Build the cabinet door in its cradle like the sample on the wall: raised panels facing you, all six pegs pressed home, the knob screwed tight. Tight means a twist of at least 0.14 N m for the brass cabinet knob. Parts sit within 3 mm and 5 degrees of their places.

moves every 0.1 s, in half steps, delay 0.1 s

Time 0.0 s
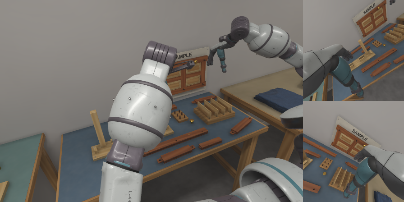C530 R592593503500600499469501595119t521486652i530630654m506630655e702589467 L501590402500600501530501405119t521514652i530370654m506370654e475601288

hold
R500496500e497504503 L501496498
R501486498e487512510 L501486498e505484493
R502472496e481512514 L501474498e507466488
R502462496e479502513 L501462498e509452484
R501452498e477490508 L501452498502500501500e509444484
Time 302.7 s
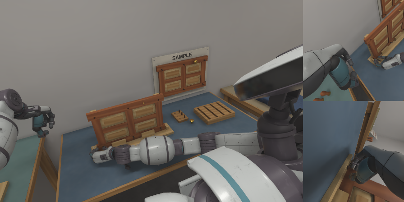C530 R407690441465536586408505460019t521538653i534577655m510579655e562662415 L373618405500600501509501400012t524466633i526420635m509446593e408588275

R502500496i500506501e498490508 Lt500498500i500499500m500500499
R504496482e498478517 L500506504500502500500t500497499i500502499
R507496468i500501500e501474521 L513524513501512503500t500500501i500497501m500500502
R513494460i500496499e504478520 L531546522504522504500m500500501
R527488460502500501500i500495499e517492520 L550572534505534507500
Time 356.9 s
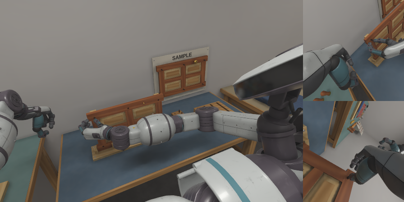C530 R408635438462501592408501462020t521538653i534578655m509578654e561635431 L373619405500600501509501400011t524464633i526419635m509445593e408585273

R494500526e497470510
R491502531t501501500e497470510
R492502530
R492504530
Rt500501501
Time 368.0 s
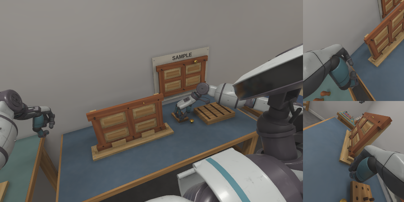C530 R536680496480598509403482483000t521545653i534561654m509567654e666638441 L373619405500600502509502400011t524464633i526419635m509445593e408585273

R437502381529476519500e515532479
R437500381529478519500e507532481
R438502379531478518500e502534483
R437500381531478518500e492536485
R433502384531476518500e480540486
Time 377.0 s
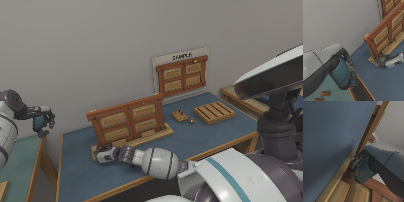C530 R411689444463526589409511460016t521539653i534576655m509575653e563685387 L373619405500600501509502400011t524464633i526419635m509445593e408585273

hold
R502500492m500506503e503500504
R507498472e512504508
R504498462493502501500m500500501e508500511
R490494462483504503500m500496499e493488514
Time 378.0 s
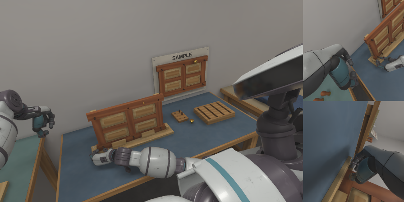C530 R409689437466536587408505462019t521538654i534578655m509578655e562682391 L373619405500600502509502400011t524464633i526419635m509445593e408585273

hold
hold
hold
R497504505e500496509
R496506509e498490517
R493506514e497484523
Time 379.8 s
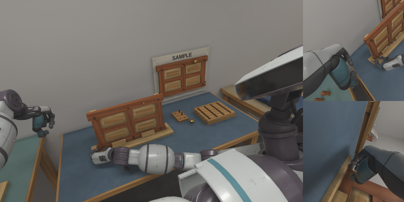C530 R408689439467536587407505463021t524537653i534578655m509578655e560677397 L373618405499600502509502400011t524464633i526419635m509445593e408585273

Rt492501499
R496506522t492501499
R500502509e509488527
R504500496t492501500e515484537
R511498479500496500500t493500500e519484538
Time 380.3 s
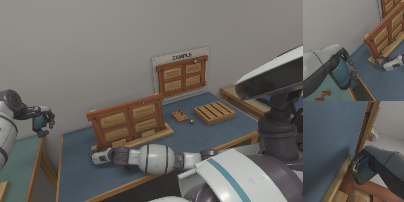C530 R408690439467536587407505463023t522537653i534580655m509580655e561676398 L373618405500600502509502400011t524464633i526419635m509445593e408585273

R519494462e522486536
R538490459496500500500t503499500e535486547
R560486461491502500500t506499501e549478563
R588482472487504500500e570462589
R612478478483504498500e585470585
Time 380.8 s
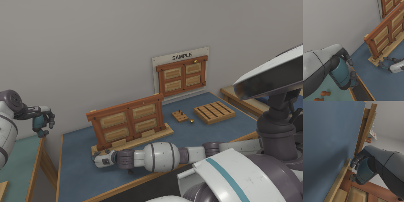C530 R416688431467538586407504462023t518536653i534580655m509580655e569672410 L373619405500600502509502400011t524464633i526419635m509445593e408585273

R628476481479506496500e597494560
R633474480477506497500e600512537
R634470478479508498500e601514526
R634472478479508496500e602514520
R634472478479508496500e598516513
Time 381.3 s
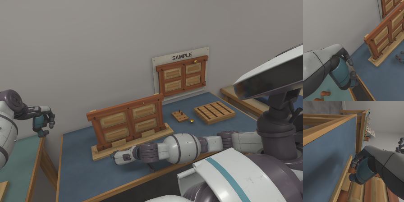C530 R448683425470553580406499466024t521536654i534580655m509580655e593671425 L373619405500600502509502400011t524464633i526419635m509445593e408585273

R635474480479508498500e599526498
R635476480479508498500e601524495
R635472485479508496500
R635472498478510496500
R634476518475510496500
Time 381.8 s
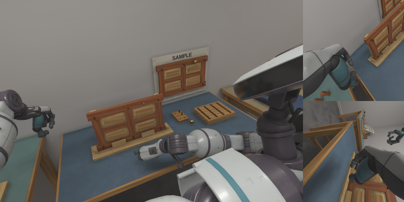C530 R482676419475567570404495471024t521536654i534580655m509580655e620675426 L373619405500600502509502400011t524464633i526419635m509445593e408585273

R622482552475510496500e624466515
R607484585475508496500
R584488614475508496500
R565494629477508497500
R553496636479508498500
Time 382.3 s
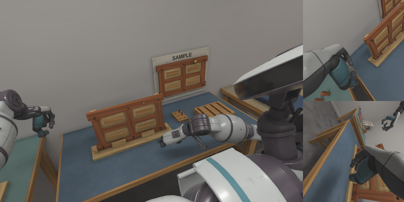C530 R511672433482581555402492479024t521536654i534580655m509580655e650666430 L373618405500600502509502400011t524464633i526419635m509445593e408585273

R548498636479506498500
R548498636479506498500
R551498635481506497500
R552498633481506497500
R549498634480506499500
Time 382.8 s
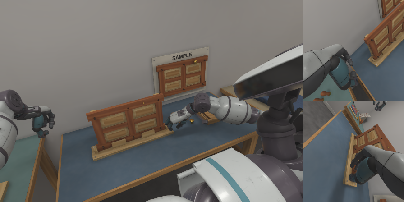C530 R524672467486591540401491486024t521536654i534580655m509580655e664653434 L373619405500600502509502400011t524464633i526419635m509445593e408585273

R547500633479506498500
R547500633479506496500
R548500632481506497500
R548500632481508497500
R547502624481508497500
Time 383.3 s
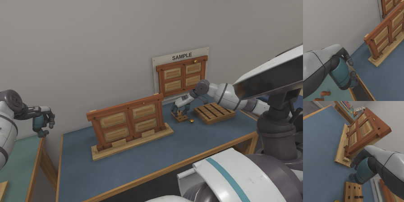C530 R537672501490597523401491493024t521536654i534580655m509580655e662645439 L373619405500600501509502400011t524464633i526419635m509445593e408585273

R541506615483506498500
R529524589487504498500
R518542563492504498500e464492513
R505548534
R501540516
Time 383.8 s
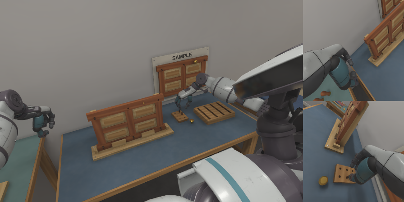C530 R546676527491599509400491499024t521536654i534580655m509580655e650641445 L373619406500600501509501400011t524464633i526419635m509445593e408585273

R498524504
hold
hold
hold
hold
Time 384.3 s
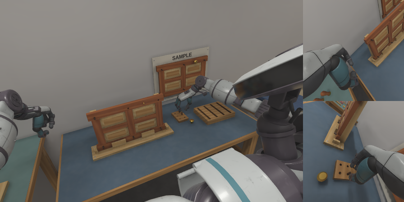C530 R546682529491599509400491499024t521536654i534580655m509580655e648642445 L373619405500600502509502400011t524464633i526419635m509445593e408585273

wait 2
R497516501
R496530503
R496536504498500499500
R496530504
R496526503
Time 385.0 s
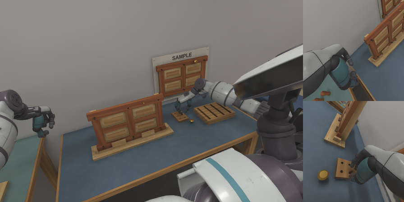C530 R545687530492599509400492499024t521536654i534580655m509580655e647644444 L373619405500600501509501400011t524464633i526419635m509445593e408585273

R499524502
R499514502
hold
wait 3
Rt500505500i500496500m500496500
Rt500506500i500495500m500495500
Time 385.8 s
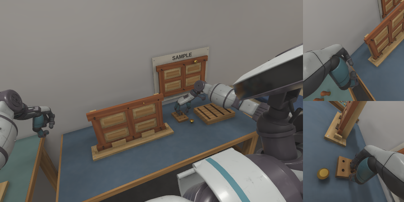C530 R545691530492599509400492499024t521536654i534580655m509580655e645645444 L373619405500600502509502400011t524464633i526419635m509445593e408585273

Rt500506500i500495500m500495500
Rt500506500i500495500m500495500
Rt500500499i500495500m500495500
Ri500494500m500495500
Ri500494500m500495500
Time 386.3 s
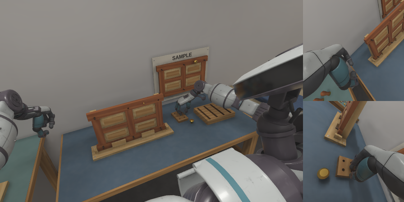C530 R545691530492599509400492499009t521543654i534573655m509573655e645645444 L373619405500600501509502400011t524464633i526419635m509445593e408585273

Ri500494500m500495500
Ri500497500m500498500
Rt501504500i499498499m500499499
R503488499i499498499m500499499
R503462499
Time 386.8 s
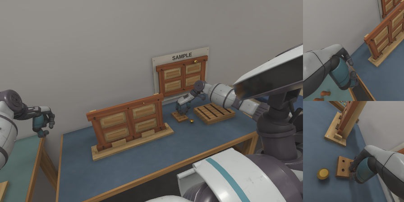C530 R545691530492599509400492499005t521541653i534566655m509567654e645645444 L373619405500600502509502400011t524464633i526419635m509445593e408585273

R502440492502500501500t501504499i500498499
R500434478509500500500m500498500e536480500
R496432455522498500500e564488488
R492426431537498503500i500499500
R488424407547496504500
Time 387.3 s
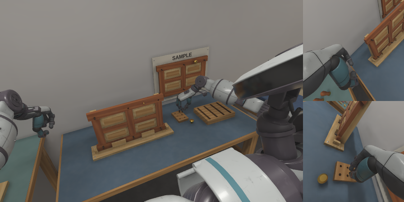C530 R545678526492598516400492499000t522545653i534565654m509566654e653642444 L373619406500600502509502400011t524464633i526419635m509445593e408585273

R488418395554496505500
R486414390554496505500
R486416390554496505500
R485418392555494503500
R485420392555494503500
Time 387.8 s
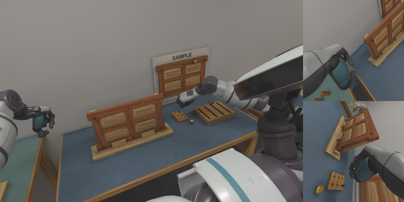C530 R542656501488580558401491492000t522545653i534565654m509566654e675642435 L373619405500600502509502400011t524464633i526419635m509445593e408585273

R483422395556496504500
R477426399558496505500
R459438412559496503500
R434456431559496503500
R407476453559496503500
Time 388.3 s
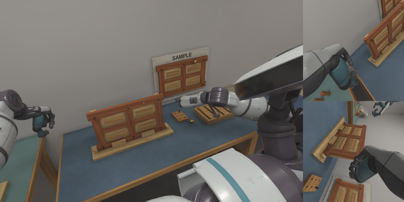C530 R536635476483541589402494484000t522545653i534565654m509566654e677648430 L373618405500600502509502400011t524464633i526419635m509445593e408585273

R390496474557496502500
R392510488548498502500
R407518498538498501500e421556487
R434522507527498500500
R462526519516498499500
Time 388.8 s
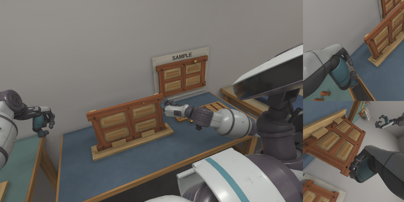C530 R511631470479499598402499479000t522545653i534565654m509566654e654667428 L373619406500600501509501400011t524464633i526419635m509445593e408585273

R479526519
hold
hold
hold
hold
hold
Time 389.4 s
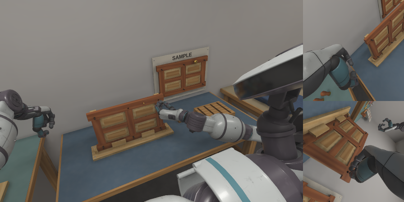C530 R506635472478492597402501478000t522545653i534565654m509566654e650670426 L373619405500600502509502400011t524464633i526419635m509445593e408585273

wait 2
R502500505500490500500
R502500510498482499500
R502500514498478499500
R500500513498478499500
R499502511498480499500
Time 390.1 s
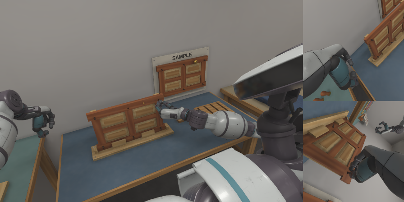C530 R506635473469493595405501469000t522545653i534565654m509566654e656665428 L373619405500600502509502400011t524464633i526419635m509445593e408585273

R500500509498484499500
hold
hold
hold
hold
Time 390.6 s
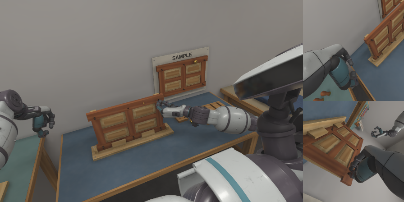C530 R505635475459494591409501459000t522545653i534565654m509566654e661659431 L373619405500600501509502400011t524464633i526419635m509445593e408585273

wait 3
R496502504
R493504510500498500500
R491504513
R493500514
R495500511
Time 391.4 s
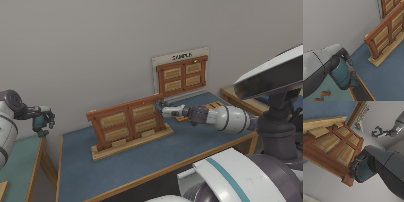C530 R504636477458494591409501458000t522545653i534565654m509566654e660659431 L373619405500600501509502400011t524464633i526419635m509445593e408585273

R496500512
R496502513
R495500515
hold
R498500504
